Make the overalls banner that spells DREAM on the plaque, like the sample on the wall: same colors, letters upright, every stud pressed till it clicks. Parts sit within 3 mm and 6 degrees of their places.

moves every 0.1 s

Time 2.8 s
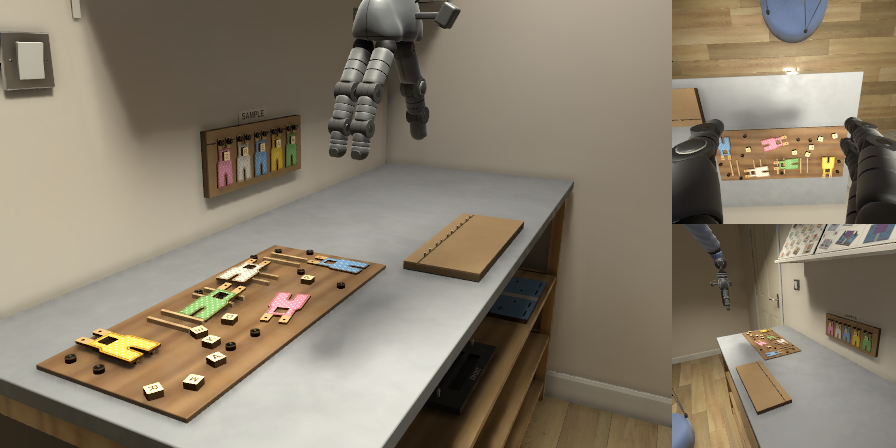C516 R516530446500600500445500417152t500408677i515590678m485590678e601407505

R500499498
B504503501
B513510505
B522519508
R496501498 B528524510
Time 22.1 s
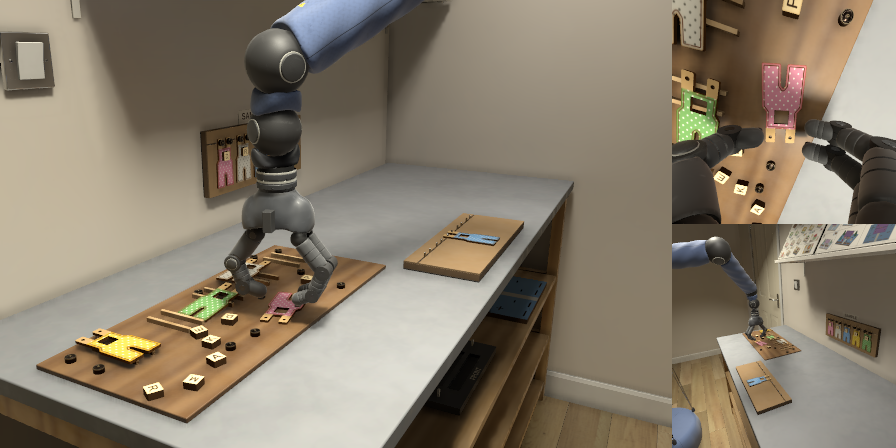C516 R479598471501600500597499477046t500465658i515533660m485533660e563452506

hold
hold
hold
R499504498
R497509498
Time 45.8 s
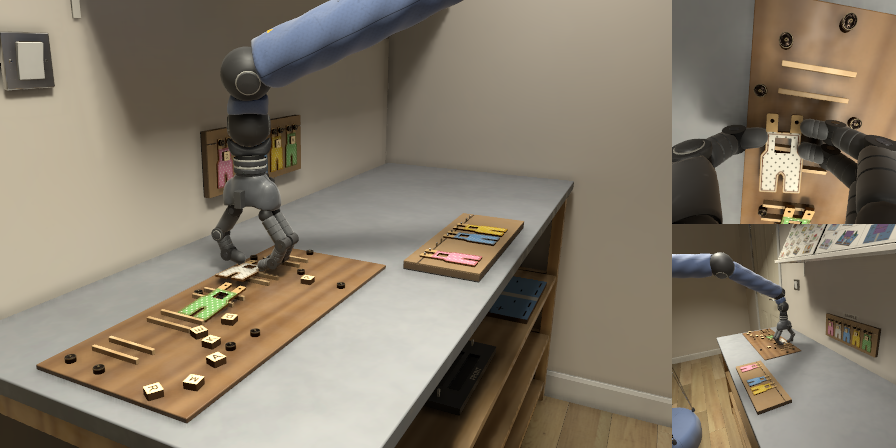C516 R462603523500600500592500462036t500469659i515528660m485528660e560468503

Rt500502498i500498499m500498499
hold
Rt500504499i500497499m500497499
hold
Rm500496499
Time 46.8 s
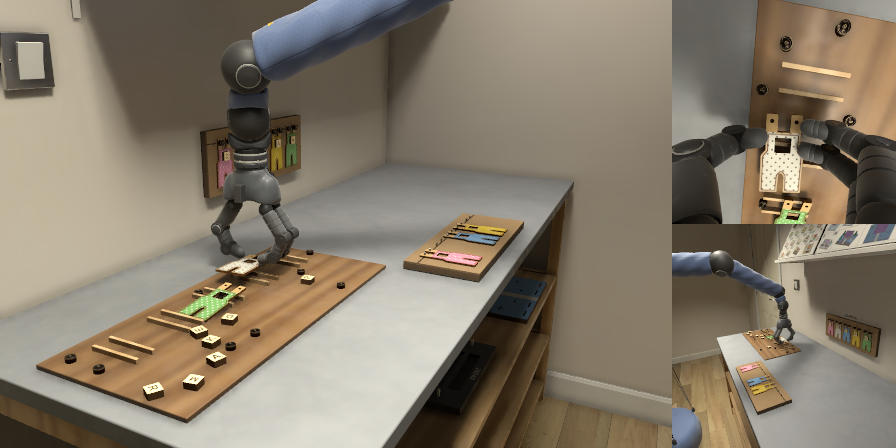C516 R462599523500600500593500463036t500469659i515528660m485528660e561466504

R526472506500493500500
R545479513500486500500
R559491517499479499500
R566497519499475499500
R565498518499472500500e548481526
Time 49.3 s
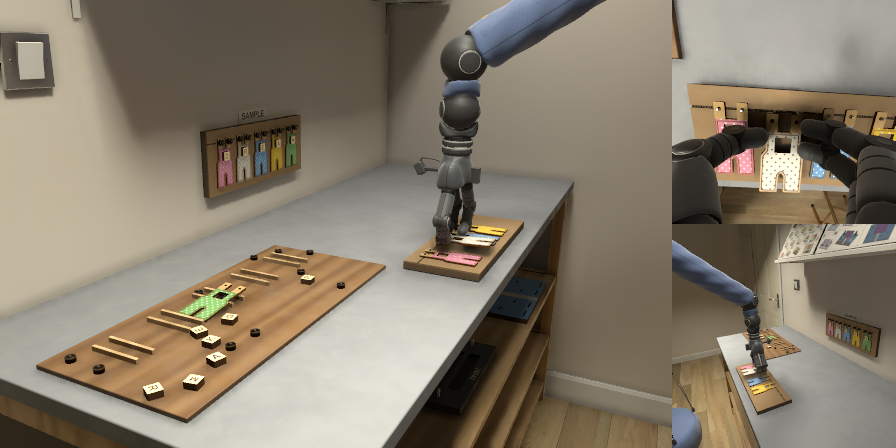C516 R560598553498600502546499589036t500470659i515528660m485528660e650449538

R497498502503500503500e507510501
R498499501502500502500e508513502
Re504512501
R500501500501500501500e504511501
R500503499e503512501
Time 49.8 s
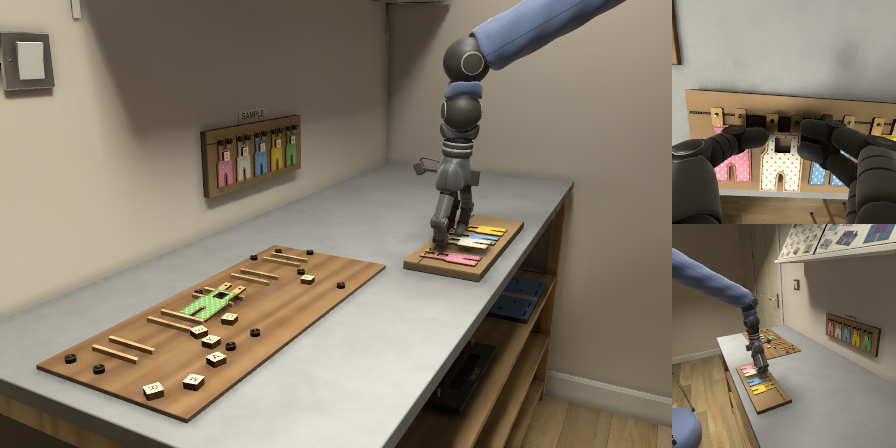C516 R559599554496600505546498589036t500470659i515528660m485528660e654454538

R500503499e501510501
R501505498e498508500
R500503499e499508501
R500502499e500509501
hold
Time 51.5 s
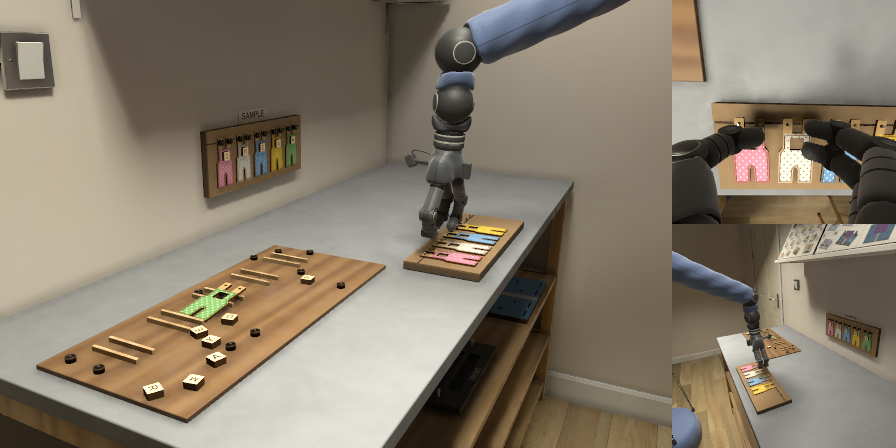C516 R551594549495600505552498585045t500465659i515533660m485533660e652459539

R446496464501521500500
R443498462501525501500e440504494
R444498462501527501500
R445498463501527501500
R444499462501527501500
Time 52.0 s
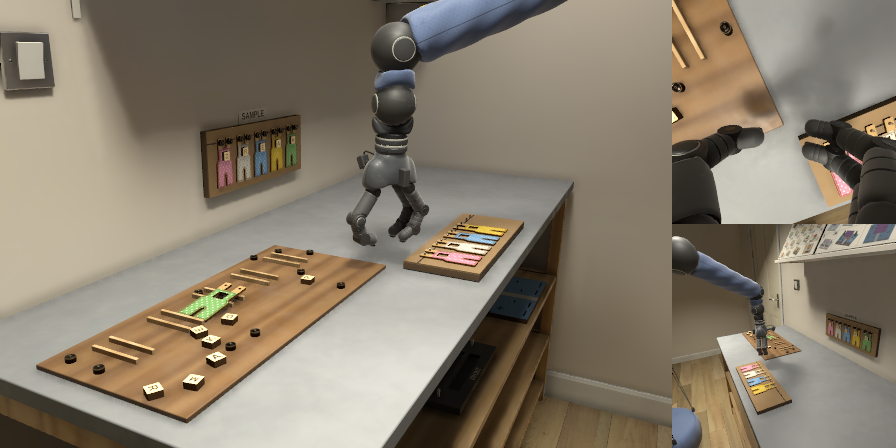C516 R521593530497600508584498554046t500465659i515533660m485533660e621461535

R443498462501527502500
R444498463501527501500
R443498462502527501500
R443498462502527501500e437510470
R445498463502527501500e438508466
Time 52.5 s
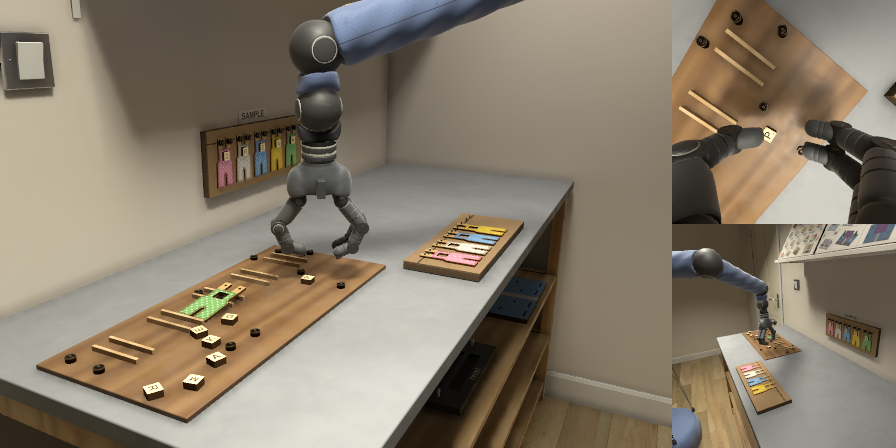C516 R490593510500600510600499505046t500465659i515533660m485533660e588467523

R445498463502527501500
R445498464502527501500
R447499464502526501500
R455500469502521500500e450505456
R465502476502515500500e456493459
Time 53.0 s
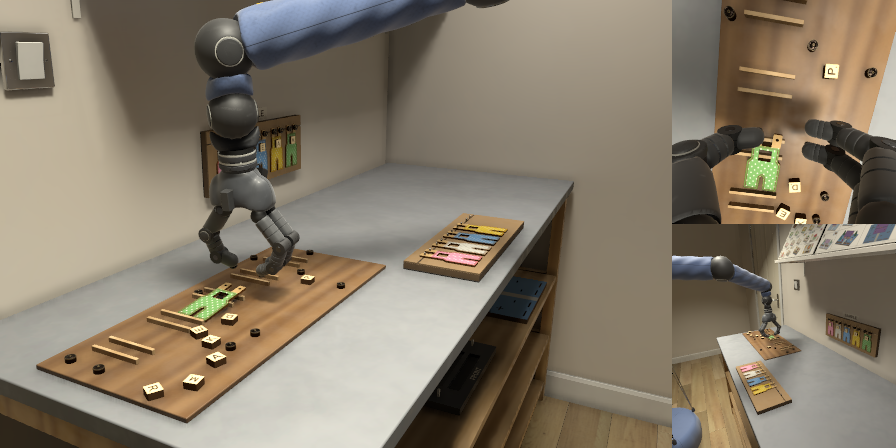C516 R462594492506599511591499459046t500465659i515533660m485533660e558472501

R476504484501509501500e470491470
R489505492501504501500e481493481
R498505498e493500491
R499500499500500501500e496502496
Re498504498
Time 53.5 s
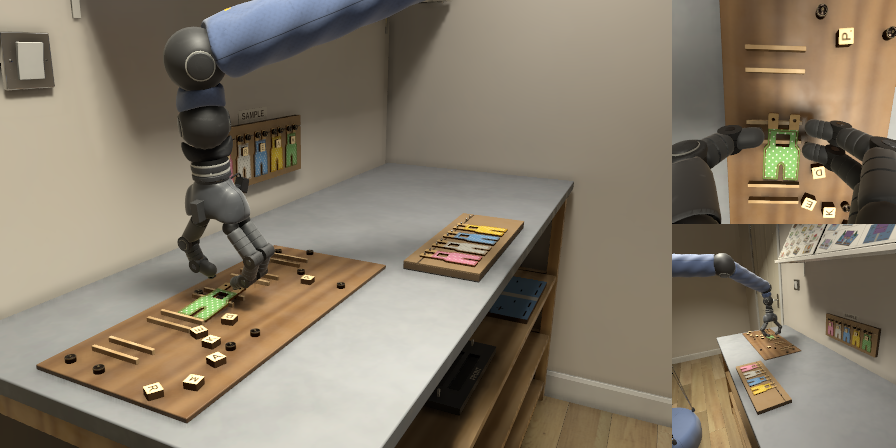C516 R455597488506599511587500451046t500465659i515533660m485533660e549468493

hold
R501500498
R500504498
R500509498
R499510498
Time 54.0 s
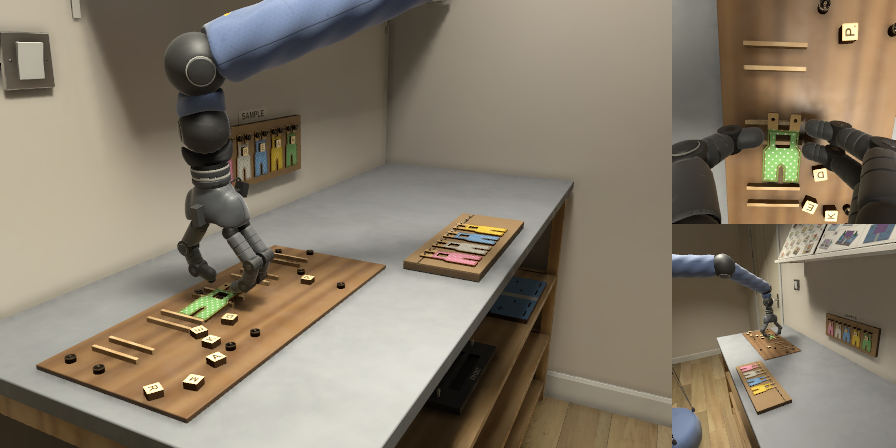C516 R455598487506599511587500451046t500465659i515533660m485533660e549469492

R499508498
R500504498
R501501499t500502500i500496500m500496500
R501500499t500503500i500495500m500495500
Ri500495500m500495500
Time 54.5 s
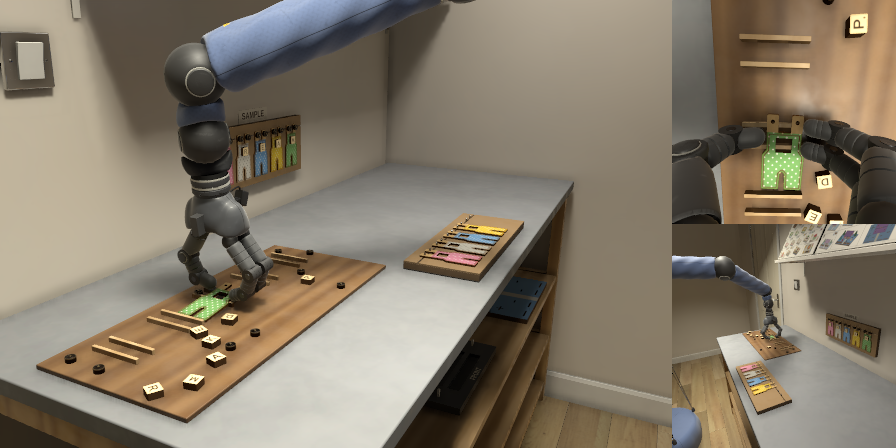C516 R454602487506599511587500451041t500467659i515531660m485530660e548471491

Rt500506500i500495500m500495500
Rt500503499i500499499m500499499
Rt500503498i500499499m500499499
Rt500504498m500498499
R501498499i500497499m500497499
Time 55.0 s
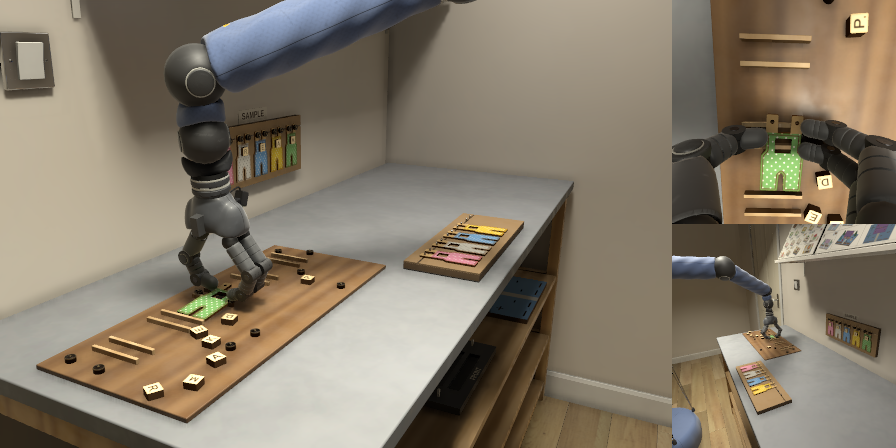C516 R454602487506599511587501451036t500470658i515528660m485528660e548471491

R501493499t500504499
R502486500
R510477507500498500500
R521474516500497500500
R535481528500494501500
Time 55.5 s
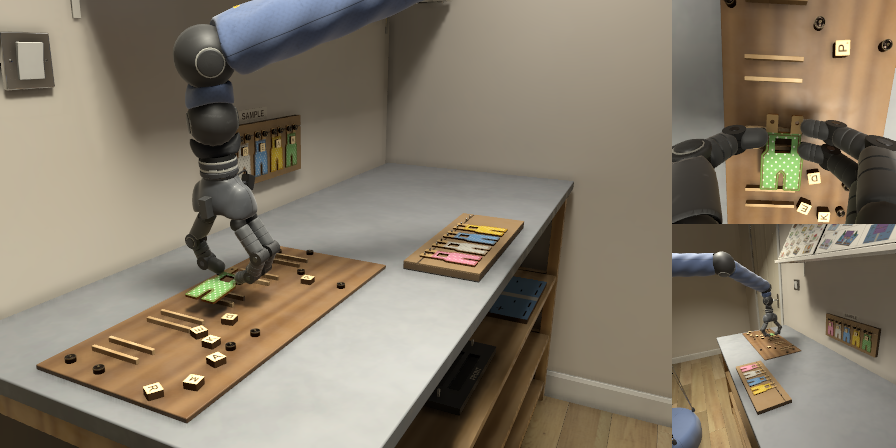C516 R459594491505599512588501453036t500470659i515528660m485528660e554465497

R546491537499490500500
R551497543498486500500
R551499542498484500500e549489537
R550498541498482500500e548487532
R551497542498481500500
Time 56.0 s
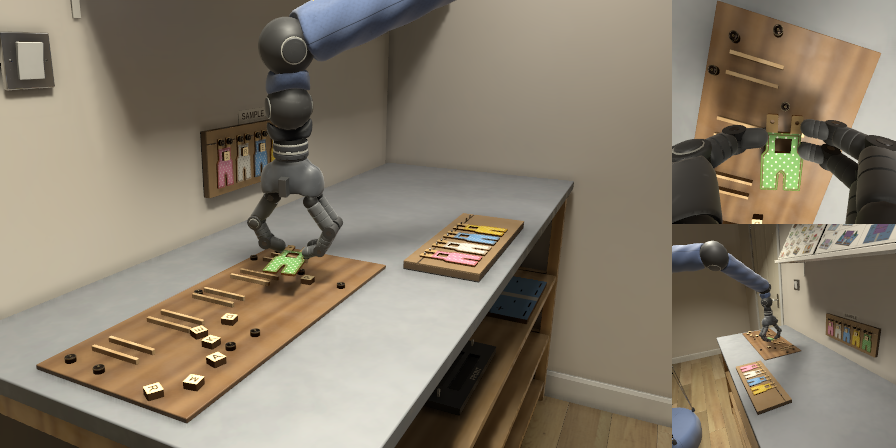C516 R485592513501599510597501478036t500470659i515528660m485528660e580457518

R551499541498481499500
R550497542498481499500
R552499543498480499500e549494521
R552498543498481500500e551492519
R551498542498481500500e551499517
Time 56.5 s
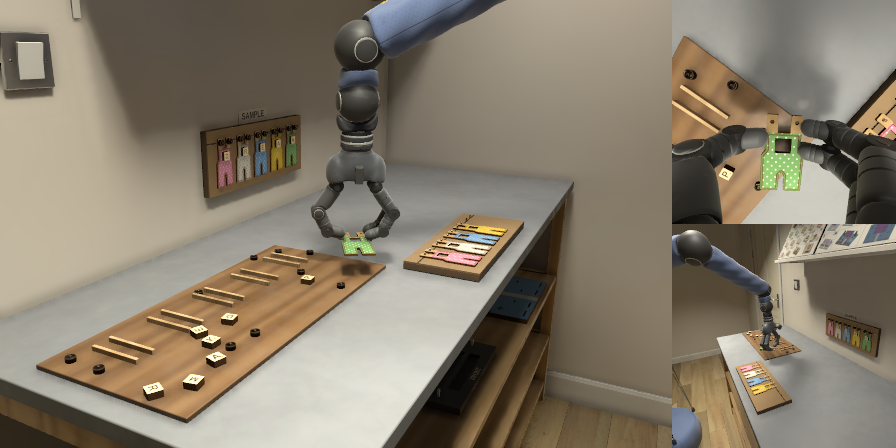C516 R509592534499600508599500511036t500470659i515528660m485528660e609453531

R551498542498480499500e553510516
R550499541499481499500e548507512
R551499542499481499500e548507510
R550498542499480499500e545511508
R551497543499480499500
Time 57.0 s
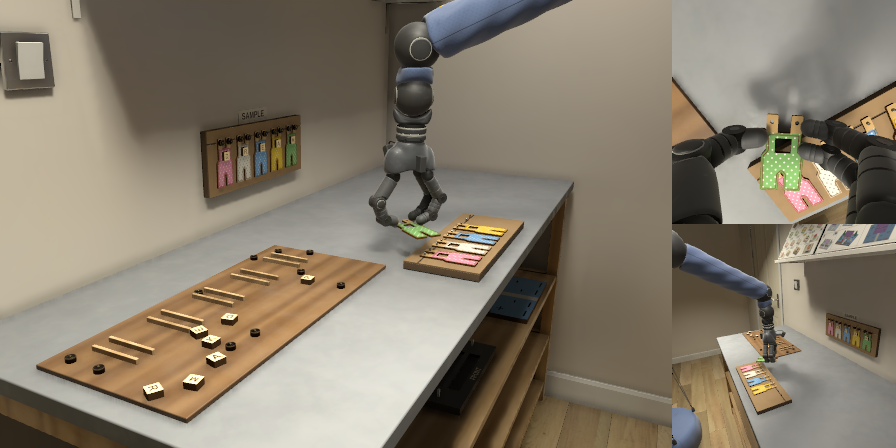C516 R540592560497600504587500549036t500470659i515528660m485528660e637455538

R550499541499481499500
R551498542499481499500
R550498542499480498500
R550498542499481498500e520497500
R548498540500483499500e520502500
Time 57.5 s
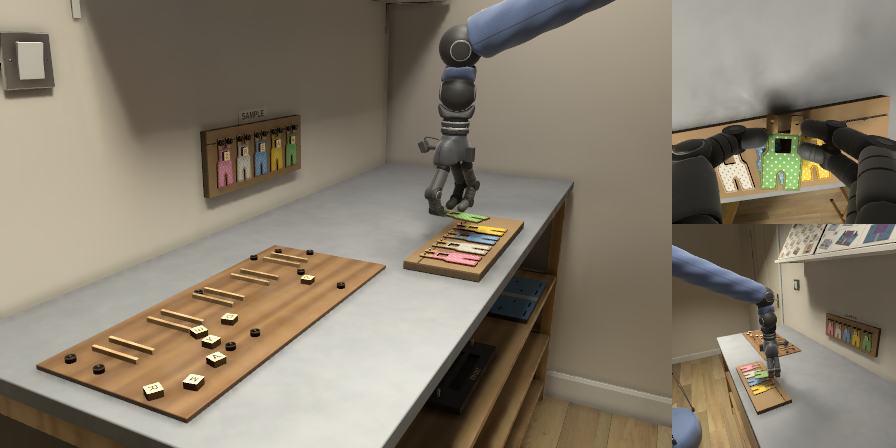C516 R564592581498600501566500575036t500470659i515528660m485528660e655455539

R547498539500485499500e520511500
R540502532500488499500e510509500
R530507524500492499500e497496500
R516509514501495499500e488493500
R507510505e489501501
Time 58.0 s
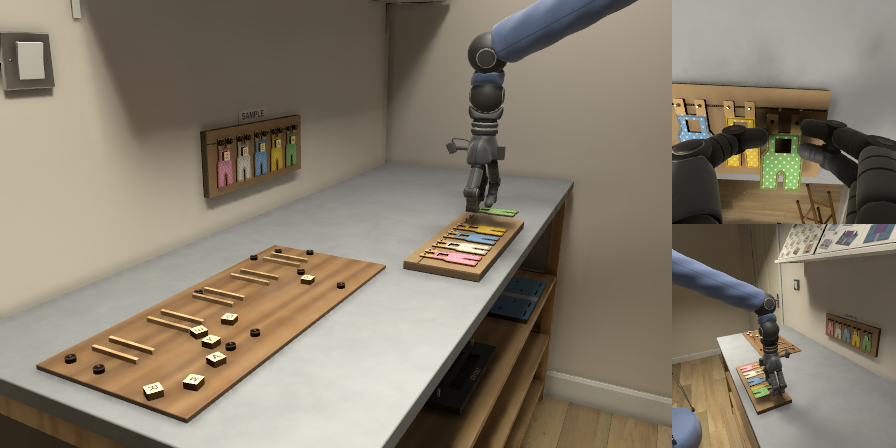C516 R585596599500600499547501588036t500470659i515528660m485528660e661454538

R503506500e493505501
Re494502501
hold
hold
R500499498
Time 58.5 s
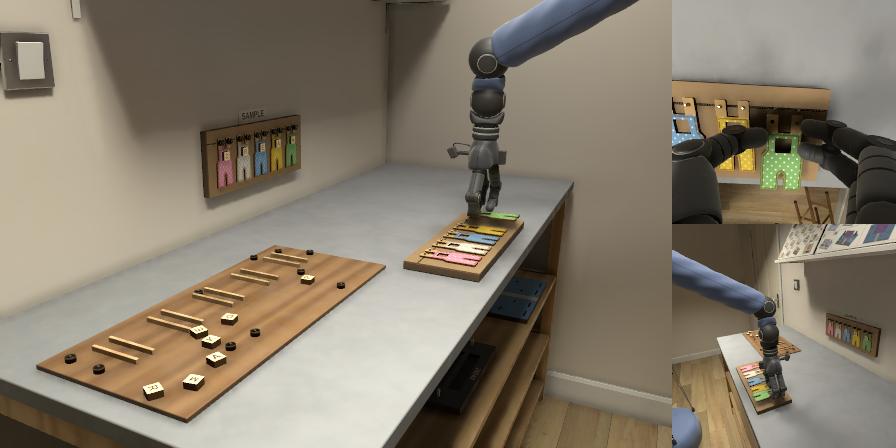C516 R586598599500600500547500588036t500470659i515528660m485528660e660455539

hold
R499498498500499500500
hold
R500497498
hold
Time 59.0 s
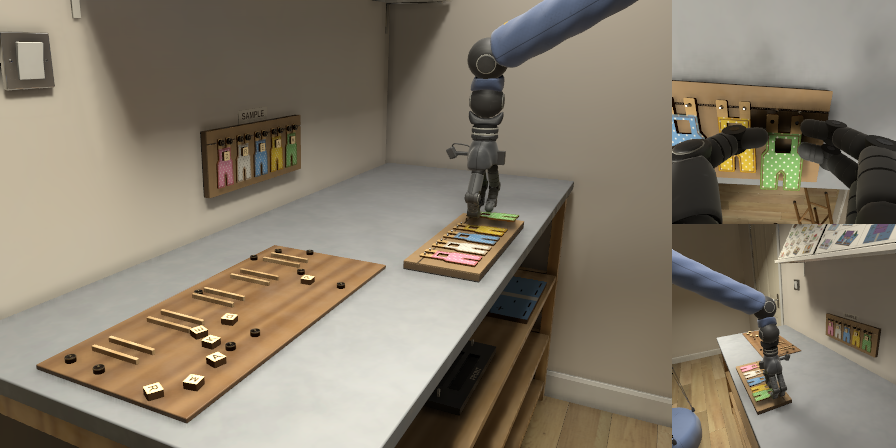C516 R586598599500600500546500589036t500470659i515528660m485528660e660455539

hold
hold
R499498500
R498499501501500500500
R497499502
R497499502501500501500
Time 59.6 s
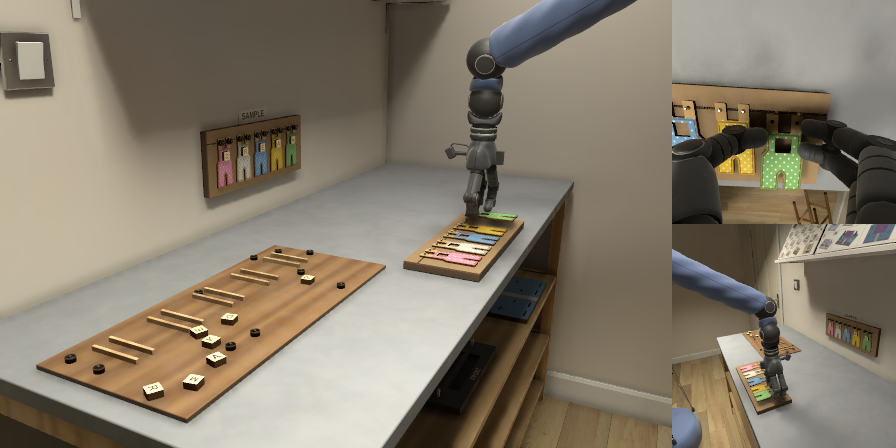C516 R585598600500600501546499589036t500470659i515528660m485528660e659455539

R497499502
R499500501501500500500
R499500500
R500502499
R501503498
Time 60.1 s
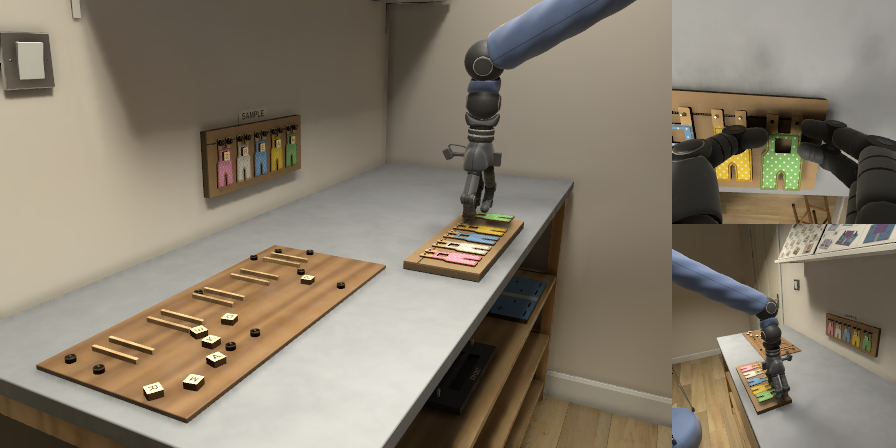C516 R584599601500600502546499589036t500470659i515528660m485528660e657456539

R501503498
R501503499
R500503499
R500502499
hold
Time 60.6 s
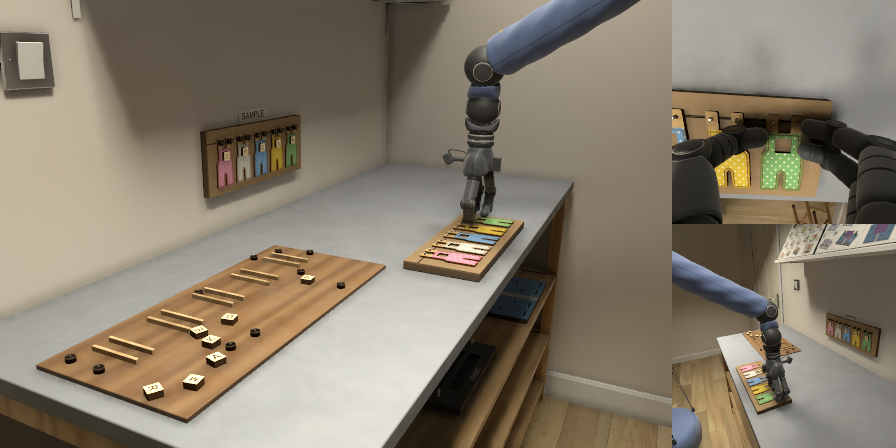C516 R584602601500600502546499589036t500470659i515528660m485528660e657457539

hold
R501498498
hold
Rt500503499m500498500
Rt500501500i500499500m500499500
R500497499t500499500i500501500m500501500
R500496499t500497500i500503500m500503500
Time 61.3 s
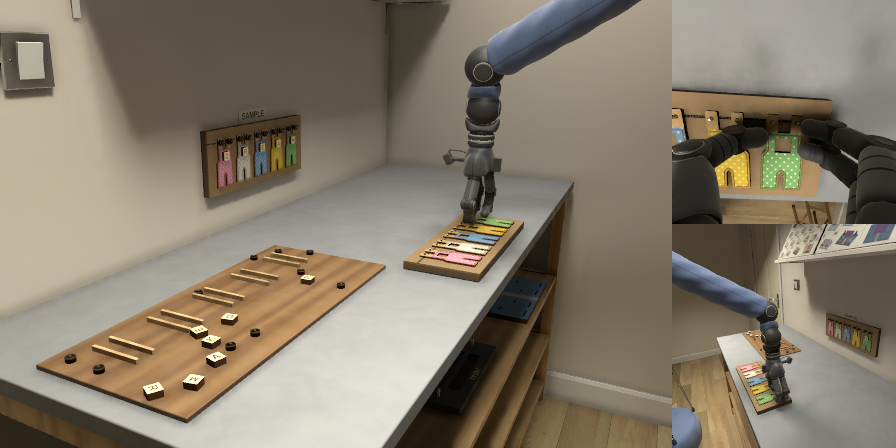C516 R584602601500600502546499589036t500470659i515528660m485528660e657457539

R500494498t500502499i500499500m500499500
R500486498t500504498i500497499m500497499
R493480494t500502500i500499500m500499500
R476478485500501500500t500508500i500492500m500492500e488501500
R459483475500503500500t500499500i500500501m500500501
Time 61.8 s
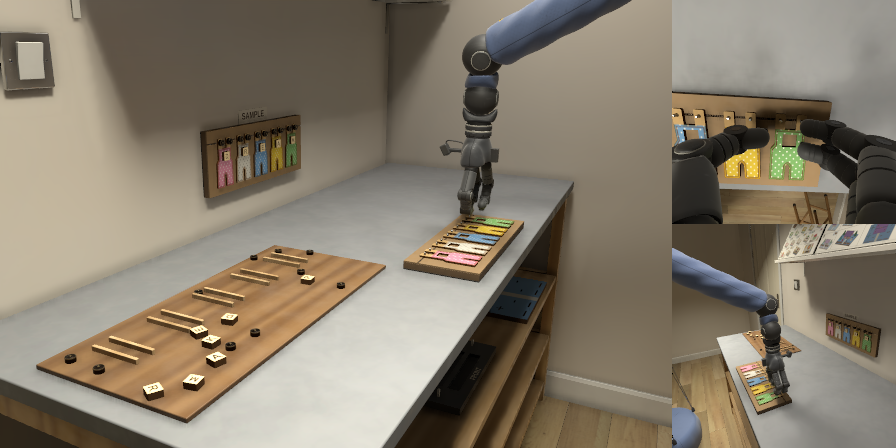C516 R579595598499600502547499588032t500473658i515527660m485527660e657455539

R448490468500505499500t500499500i500499500m500499500
R443496464499506499500t500502500i500495500m500495500
R441498464499507500500i500495500m500495500
R440498464500507500500i500495500m500495500
R442498464500507500500t500504500i500496500m500496500
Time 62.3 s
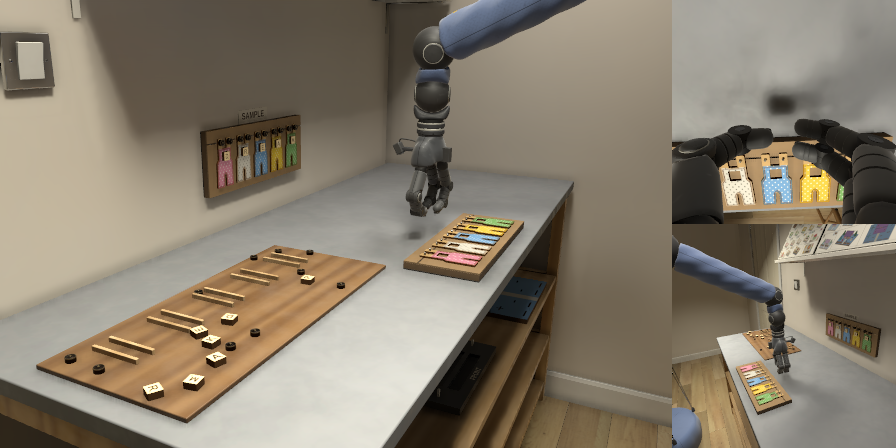C516 R549593581500600501557499582022t500476658i515521660m485521660e637456538

R441498464500507501500e450504492
R442498464500507501500t500503500e449506489
R441497464500506500500t500500499
R440498463499506500500t500499500
R440496464500507501500t500500499i500499500m500499500
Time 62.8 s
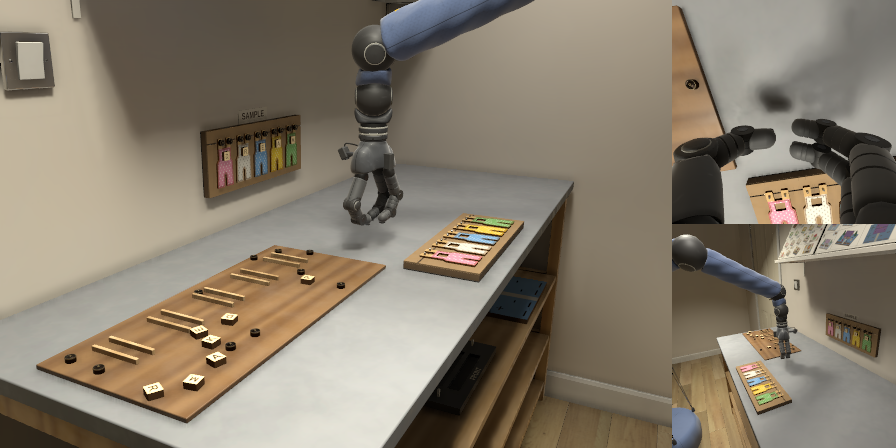C516 R516593562500600501567499574017t500479658i515518660m485518660e611458532

R442499464500507500500t500502499i500498499m500498499
R446501466500507500500t500502501i500501500m500501500
R454505472500505501500i500501500m500501500
R467510479500504501500
R483513489
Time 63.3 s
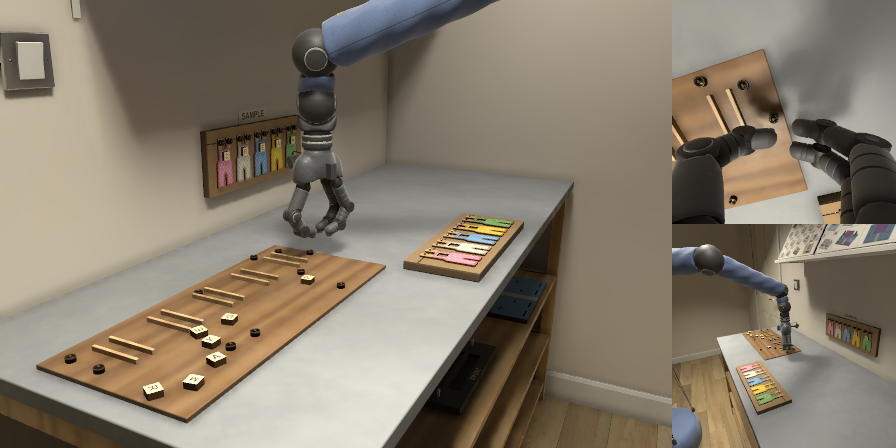C516 R490596547500600500575500567015t500480659i515518660m485518660e587464522

R494512495
R500507499
hold
hold
R501498498
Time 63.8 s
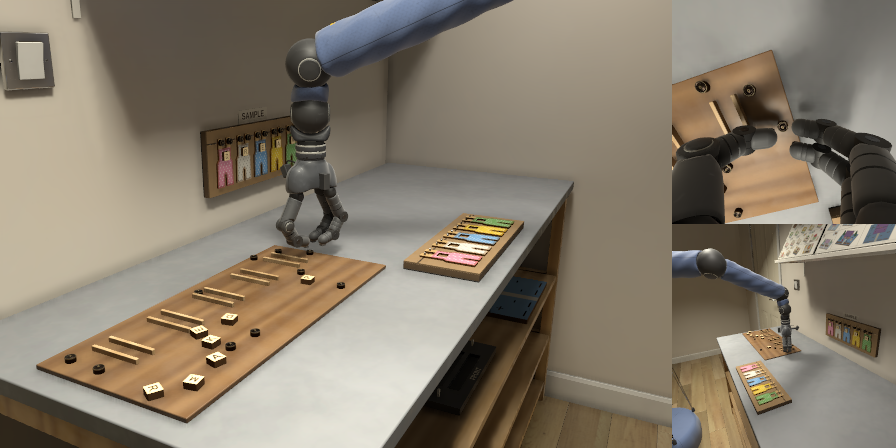C516 R488600546500600500575500566015t500480659i515518660m485518660e585466521

hold
R501499498
R501503496
R502506495
R502507496
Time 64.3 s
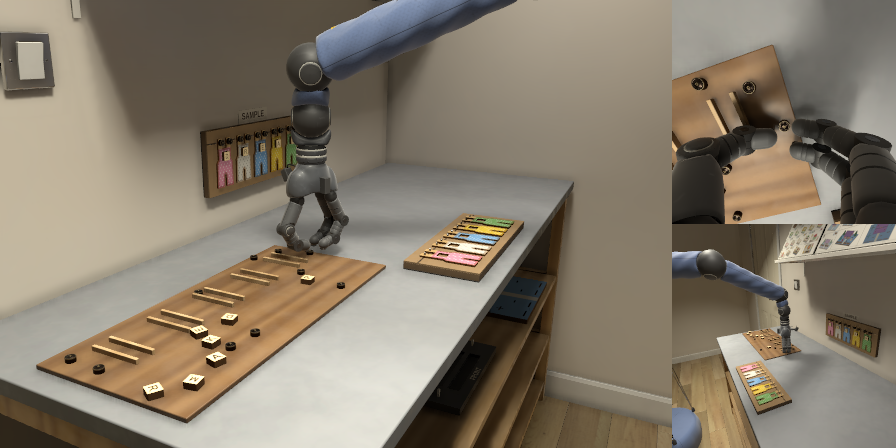C516 R488602545500600500575500566015t500480659i515518660m485518660e585467521

R501505498500501500500
R501503498
R500501498t500505499i500495500m500495500
hold
R501499498t500505500m500495500
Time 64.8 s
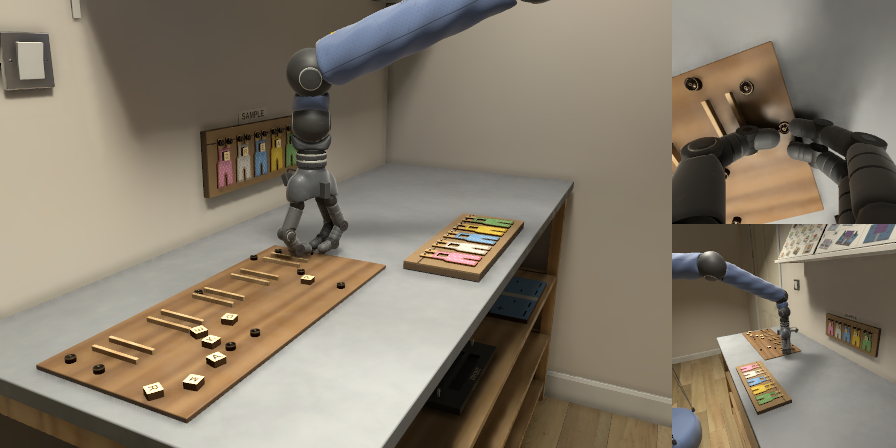C516 R488604544500600500575500566007t500484658i515514660m485514660e585469521

R501499499t500503500i500495500m500495500
Rt500498500i500499500m500495500
Ri500500499m500495500
Rt500501499i500499499m500501500
Rt500504499i500498499m500500499
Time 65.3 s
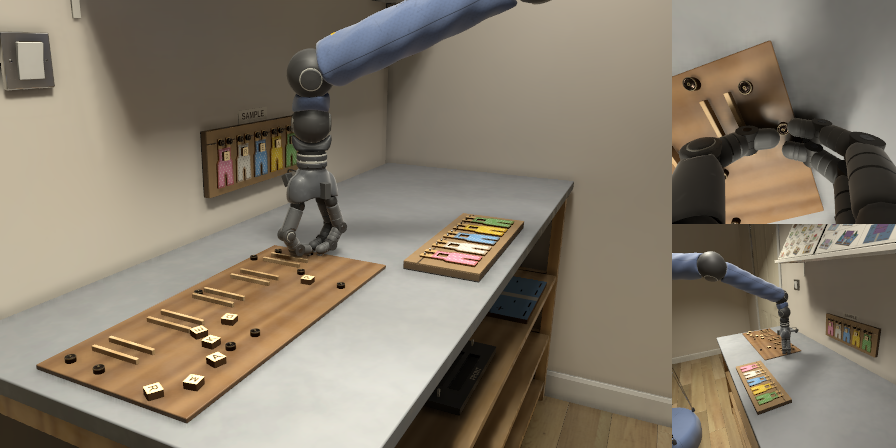C516 R489604545500600500575500566005t500484658i515513660m485509660e585469521

Rt500505498i500497499m500500499
hold
R502498499i500496498
hold
hold
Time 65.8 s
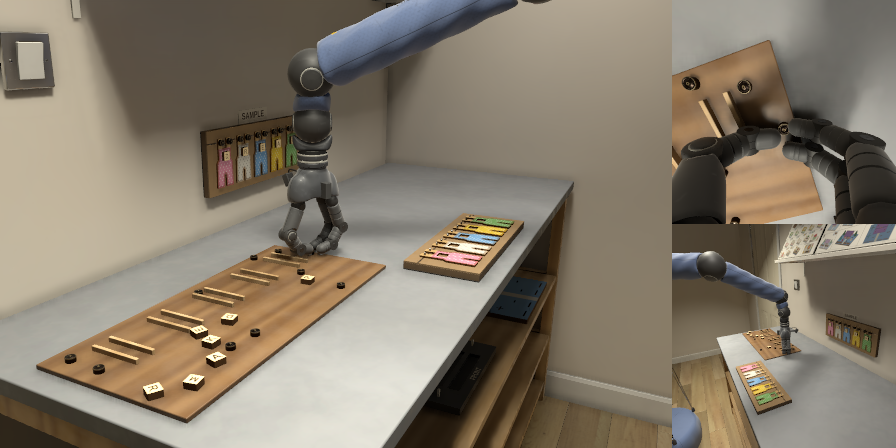C516 R489604545500600500575500566004t500485658i515514660m485509659e585469521

hold
R500492498
R502484499
R510475504
R521472511
R536478521
